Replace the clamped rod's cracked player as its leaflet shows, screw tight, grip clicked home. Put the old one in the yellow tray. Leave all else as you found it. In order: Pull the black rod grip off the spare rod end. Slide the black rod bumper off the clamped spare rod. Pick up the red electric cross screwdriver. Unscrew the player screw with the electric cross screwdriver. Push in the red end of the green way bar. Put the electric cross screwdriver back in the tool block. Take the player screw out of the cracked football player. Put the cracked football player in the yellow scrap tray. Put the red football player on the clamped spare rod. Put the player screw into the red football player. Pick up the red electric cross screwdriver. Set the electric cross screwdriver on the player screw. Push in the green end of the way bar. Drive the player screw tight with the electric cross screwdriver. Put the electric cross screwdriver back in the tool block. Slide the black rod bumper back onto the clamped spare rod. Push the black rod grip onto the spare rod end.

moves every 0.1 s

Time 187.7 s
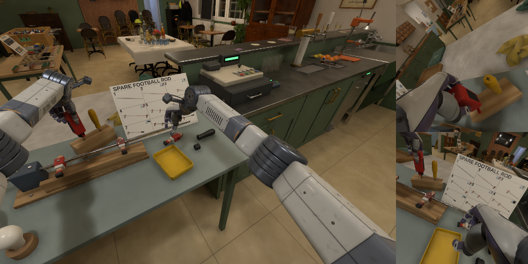C538 R469606394471594482447499585028t515517624i515577625m507544574r490541566l478539560e546570317 L363600402500600500585500447035t515478624i521428626m503427625r487434622l473433609e399556306 E502538

R499498500500501502500t500494500i500506500 L500496500
R497496500499502504500t500482500i500518500 L500490500
R495493499498505507500t500481500i500519500e509500501 L500479500
R492489498497507510500e513498501 L501468499
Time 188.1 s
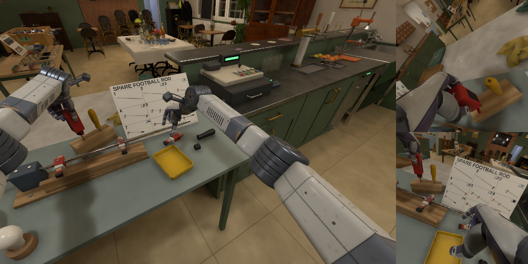C538 R468604394465592482451498587054t515500624i515594626m507544574r490541566l478539560e547570316 L363596402500600500585500447035t515478624i521428626m503427625r487434622l473433609e399554306 E502538

R491486498497509514500e518499502 L503457497
R489484498496510516500t500498500e517501500 L508449495
R488484498496511517500e517503501 L515451492500501500500e491477492
R487484497496512518500e514506501 L523457489500503500500e485481486
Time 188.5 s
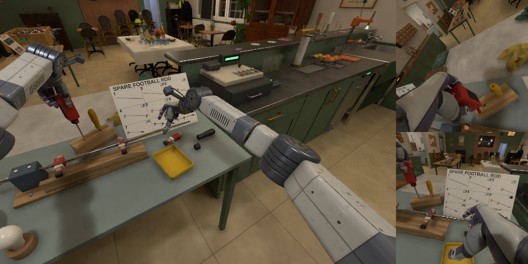C538 R462597393445582484464494593059t515497624i515596625m507544574r490541566l478539560e553570317 L366578400500600500584500446035t515478624i521428626m503427625r487434622l473433609e398546305 E502538

R487485497496512518500 L530470487500507500500
R486484497496512518500 L536479488500511500500
R487485498496511517500 L537489490500516500500
R486485498496511517500 L538494494500519500500
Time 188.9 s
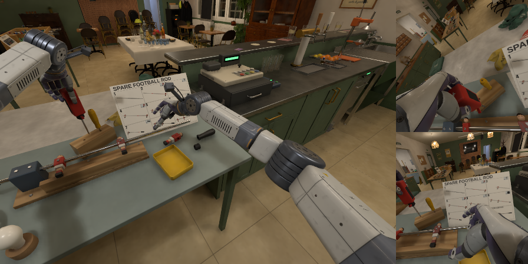C538 R457591393426566490480493598059t515497624i515597625m507544574r490541566l478539560e557574317 L379571396499600501575501434035t515478624i521428626m503427625r487434622l473433609e391544299 E502538

R487485498496511517500 L537497496499520499500
R486484497496512518500 L537497497499521499500
R486486497496512518500 L537497497500521499500
R484487497496511517500e493513496 L536497496500521500500e495500494
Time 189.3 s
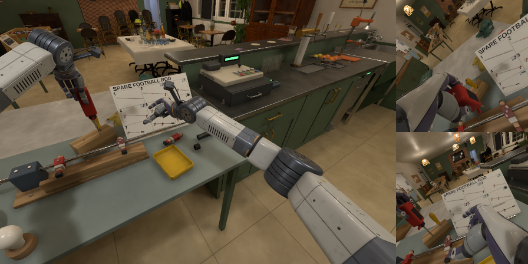C538 R451585392412547499497496600059t515497624i515597625m507544574r490541566l478539560e557578316 L393571395500600500554500416035t515478624i521428626m503427625r487434622l473433609e387546297 E502538

R481490498496509514500e488508497 L536497496500521500500t503461484e496499496
R478494498497507511500e484503499 L536496496500521500500e498499498
R476501499498505507500e482498500 L537497497500521499500e499502501
R477504500499503504500e481494501 L536497497500521499500e501502501
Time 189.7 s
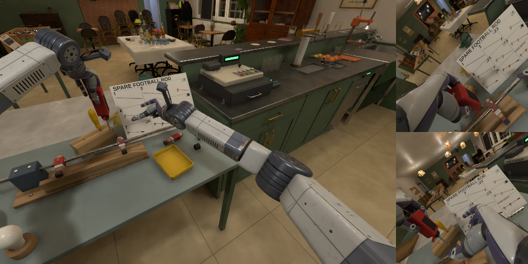C538 R443582392407535505505500600059t515497624i515597625m507544574r490541566l478539560e552580315 L406570394499600500532500405035t515478624i521428626m503427625r487434622l473433609e387546296 E502538

R482504501e484491501 L536497497500521500500e502501502
R488503501e488493501 L536497497500520500500
R494502501e494496500 L533496497500518500500
Re498499499 L529497497500516499500
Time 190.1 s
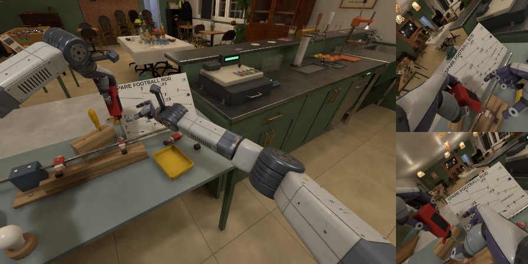C538 R438584392406534505506500600059t515497624i515597625m507544574r490541566l478539560e547577315 L419569394499600500506500400035t515478624i521428626m503427625r487434622l473433609e388546297 E502538

L520497498500512500500
L512498499500508500500
L506499499
hold
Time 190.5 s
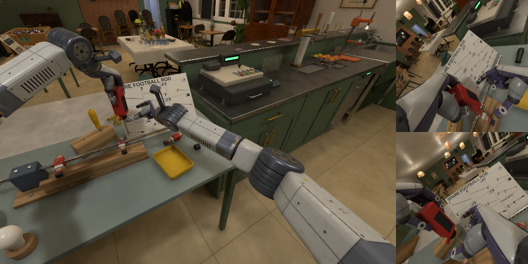C538 R438584392406534506506500600059t515497624i515597625m507544574r490541566l478539560e547577315 L425569393499600500494500400035t515478624i521428626m503427625r487434622l473433609e389547298 E502538

hold
hold
hold
R494502500e495494501
R486505502500499500500e487487501
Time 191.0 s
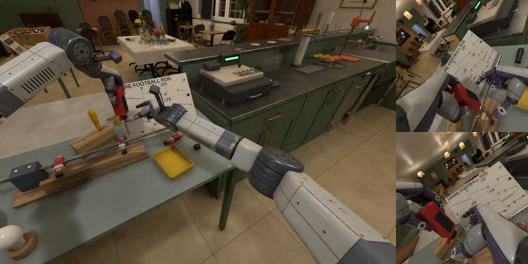C538 R437584392406534506506500600059t515497624i515597625m507544574r490541566l478539560e546577315 L425569393499600500494500400035t515478624i521428626m503427625r487434622l473433609e389547298 E502538

R476508503500498500500e474479501 Lt502461484m501515495
R472510504500498500500e466478498
R475508504e467483495
R483505504e473490494
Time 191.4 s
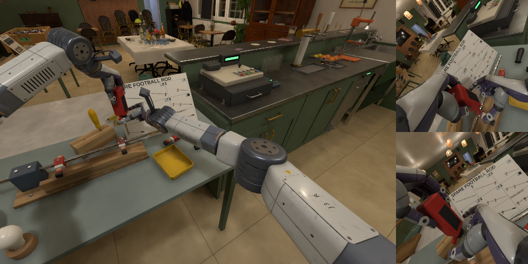C538 R427588393406534503504500600059t515497624i515597625m507544574r490541566l478539560e536569314 L425569393500600500494500400035t514478624i521428626m504427625r487434622l473433609e389546298 E502538

R492502505500500500500e481494495
R498500508
R501500511
R501500511
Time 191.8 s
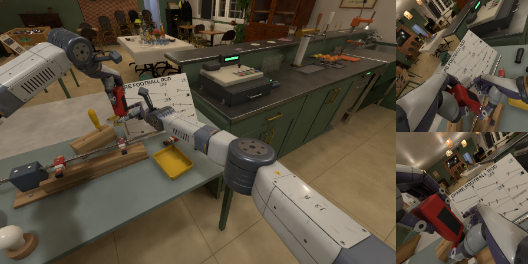C538 R426588397406534503503500600059t515496624i515597625m507544574r490541566l478539560e528568312 L425569393499600500494500400035t514478624i521428626m504427625r487434622l473433609e389547298 E502538

hold
hold
R501500501501500500500t500503501
L501498499
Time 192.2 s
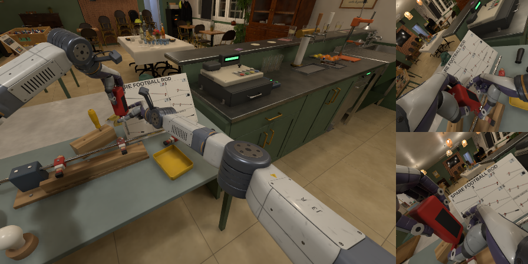C538 R426589398406534503503500600062t515494624i515597625m507544574r490541566l478539560e525569311 L425569393499600501494501400035t514478624i521428626m504427625r487435622l473433609e389547298 E502538

Rt500505501
Lt505461484
Rt499506501 L500498498
Rt499506501 L500498494
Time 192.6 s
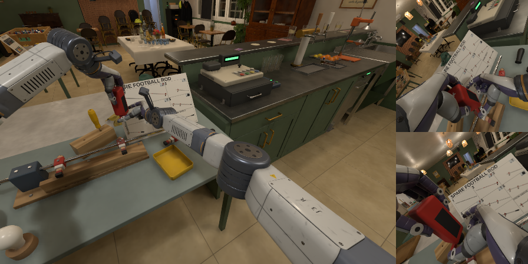C538 R426589398406534503503500600061t516494624i515597625m507544574r490541566l478539560e525569311 L425569393499600501494501400035t514478624i521428626m504427625r487435622l473433609e389547298 E502538

Rt499506501 L500498491
Rt499507501 L499499490
R500498498500501500500 L499499493
R501498494t500505501
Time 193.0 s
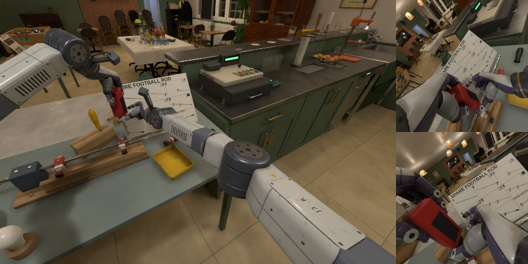C538 R425589397406534504504500600060t514496624i515597625m507544574r490541566l478539560e526569311 L425569391499600501495501400035t515478624i521428626m504427625r487435622l473433609e387547296 E502538

R502499491500502500500e520489510
R504500488e522494510
R510498485499501500500e531504509
R516494484499502500500t501502500e538512508 L500498499
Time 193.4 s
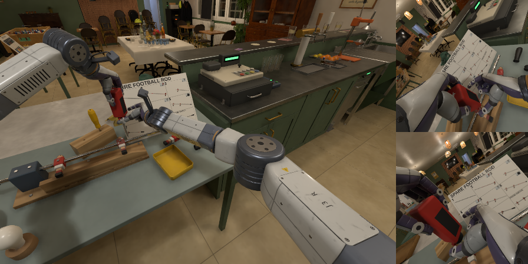C538 R428588393406534505506500600055t515501625i515597625m507544574r490541566l478539560e534567314 L425569390500600500494500400035t514478624i521428626m504427625r487435622l473433609e387547296 E502538

R520491486t501498499
R520491490t501496499
R515494494
Rt500498500
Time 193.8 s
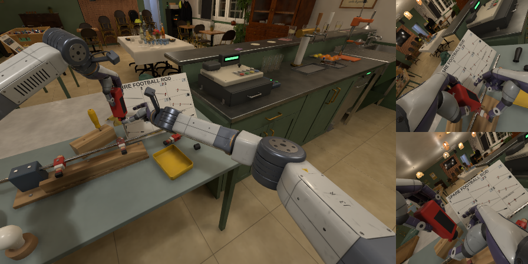C538 R434585390406534507507500600058t515497624i515597625m507544574r490541566l478539560e546570317 L425569390499600500494500400035t514478624i521428626m504427625r487435622l473433609e386547296 E502538

hold
hold
hold
hold
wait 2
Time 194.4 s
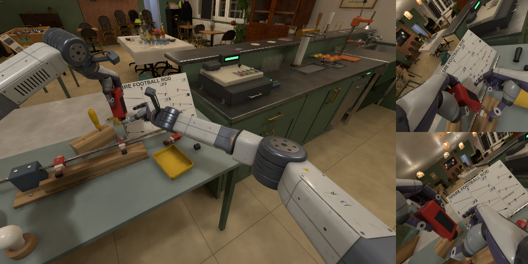C538 R434585390406534506507500600058t515497624i515597625m507544574r490541566l478539560e547570317 L425569390499600500494500400035t514478624i521428626m504427625r487435622l473433609e386547296 E502538

R500499500 L492501503
L483503506500500499500
L474507510
L470510512500500498500
